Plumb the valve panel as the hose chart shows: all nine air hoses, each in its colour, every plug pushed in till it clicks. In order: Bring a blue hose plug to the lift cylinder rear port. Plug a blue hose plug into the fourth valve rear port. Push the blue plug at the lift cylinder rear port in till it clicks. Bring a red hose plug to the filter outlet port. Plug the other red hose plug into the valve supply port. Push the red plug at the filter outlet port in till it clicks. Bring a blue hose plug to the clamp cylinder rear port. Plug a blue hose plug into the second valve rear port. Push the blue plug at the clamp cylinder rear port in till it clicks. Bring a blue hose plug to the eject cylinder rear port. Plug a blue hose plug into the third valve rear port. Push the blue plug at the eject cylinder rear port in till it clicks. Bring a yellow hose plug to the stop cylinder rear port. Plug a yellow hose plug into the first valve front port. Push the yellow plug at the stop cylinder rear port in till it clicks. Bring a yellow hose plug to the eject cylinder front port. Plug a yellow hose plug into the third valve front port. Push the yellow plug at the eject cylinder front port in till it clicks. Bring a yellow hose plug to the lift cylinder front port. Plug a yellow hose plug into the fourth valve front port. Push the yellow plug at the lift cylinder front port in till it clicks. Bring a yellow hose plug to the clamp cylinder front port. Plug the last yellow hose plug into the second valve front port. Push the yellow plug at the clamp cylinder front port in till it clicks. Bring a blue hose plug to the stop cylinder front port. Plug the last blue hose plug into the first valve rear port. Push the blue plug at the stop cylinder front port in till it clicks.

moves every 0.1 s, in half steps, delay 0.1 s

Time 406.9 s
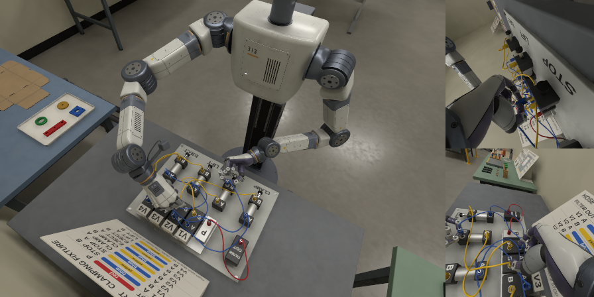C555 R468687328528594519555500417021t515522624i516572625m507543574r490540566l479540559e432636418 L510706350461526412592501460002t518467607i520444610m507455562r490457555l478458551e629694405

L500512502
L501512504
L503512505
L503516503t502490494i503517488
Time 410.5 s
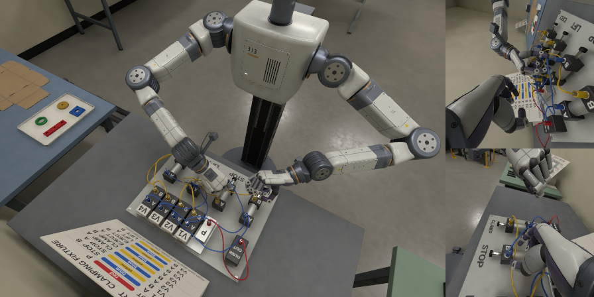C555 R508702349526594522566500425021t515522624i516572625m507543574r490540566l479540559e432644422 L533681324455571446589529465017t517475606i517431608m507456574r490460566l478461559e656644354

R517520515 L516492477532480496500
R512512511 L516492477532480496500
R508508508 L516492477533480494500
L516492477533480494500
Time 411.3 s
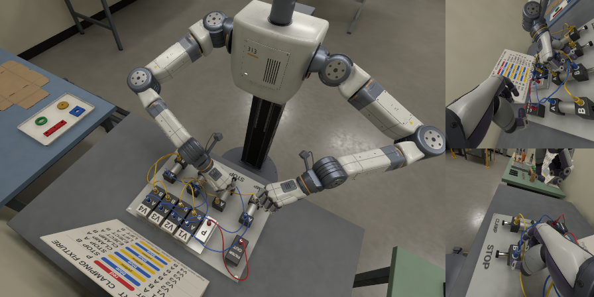C555 R512706352526594522566500425021t515522624i516572625m507543574r490540566l479540559e433646422 L540678315473593475595530506017t517475606i517431608m507456574r490460566l478461559e655639351

L518494478534480494500
L519494476534480496500
L517494475532480496500
L517494475532480496500
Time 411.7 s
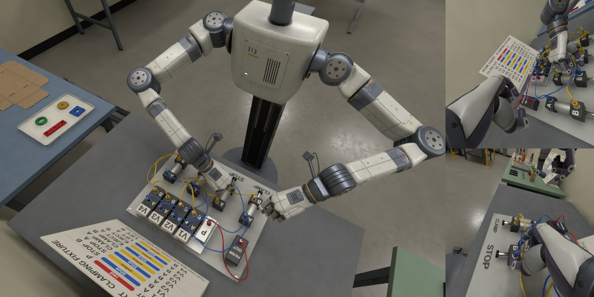C555 R512706352526594522566500425021t515522624i516572625m507543574r490540566l479540559e433646422 L544677312478597494594522526017t517475606i517431608m507456574r490460566l478461559e654639350

L517496475533480494500
L519496476533480494500
L519496476533480494500
L516496479528482495500
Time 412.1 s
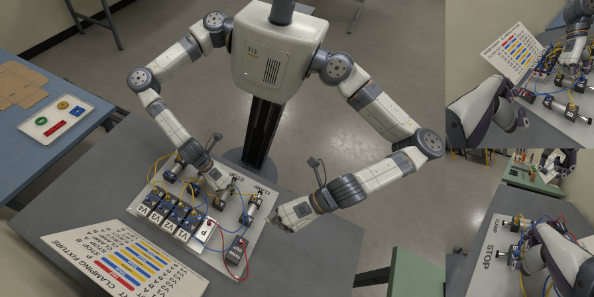C555 R512706352526594522566500425021t515522624i516572625m507543574r490540566l479540559e433646422 L547676308481598512590512541017t517475606i517431608m507456574r490460566l478461559e652639348

L513498483524486496500
L509498488517490498500
L506498491511492499500
L503500495506496500500
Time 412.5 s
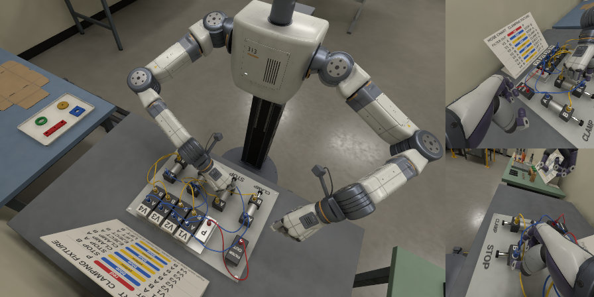C555 R512706352526594522566500425021t515522624i516572625m507543574r490540566l479540559e433646422 L550676305481594528585501553017t517475606i517431608m507456574r490460566l478461559e650639346

hold
hold
R500502500t500505500i500496500
hold
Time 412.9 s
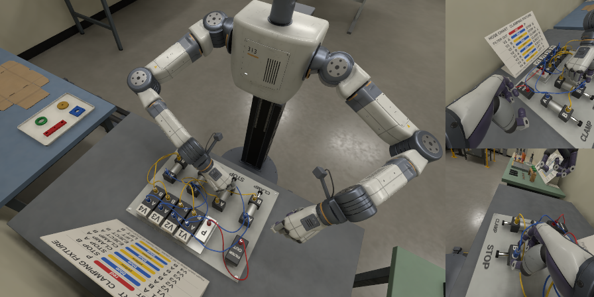C555 R512706352526594522566500425021t515522624i516572625m507543574r490540566l479540559e433646422 L551676304481594529585500553017t517475606i517431608m507456574r490460566l478461559e650640346

R500502500t500505500
Rt500504500i500496500
Rt499504500
Rt499504500i499496500
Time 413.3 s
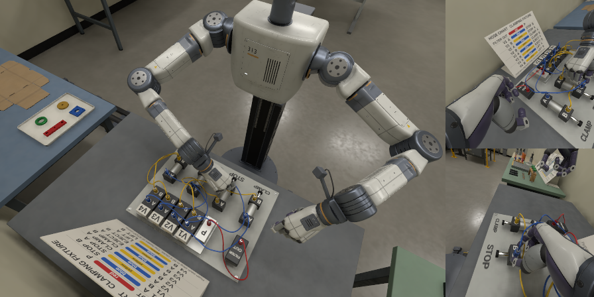C555 R512707352526594522566500425012t515528624i516567625m507543574r490540566l479540559e433646422 L551676304481594529585500553017t517475606i517431608m507456574r490460566l478461559e650640346

Rt500504500i500496500
Rt500504500i500496500
Rt500504500i500496500
Rt500505500i500496500
